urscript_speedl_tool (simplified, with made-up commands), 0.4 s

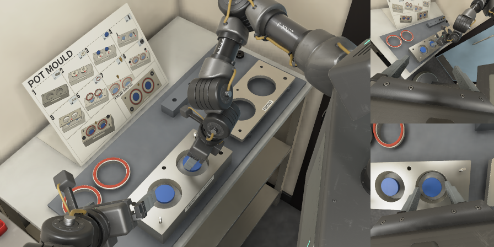R 8 1087 766, -32 94 14, 42 1 91, 62. L -128 767 438, 23 66 72, 95 -32 0, 110. Base. Camera 2001, -1 78 63, 100 1 0

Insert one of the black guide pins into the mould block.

right: speedl(in_tool([0.075, 0.174, -0.045, -0.16, 0.00, 0.36]), a=5)
right: rq_move(142)
left: speedl(in_tool([0.000, 0.000, 0.000, 0.00, 0.00, 0.00]), a=5)
left: rq_move(0)
set_base([0.000, 0.000, 0.000])
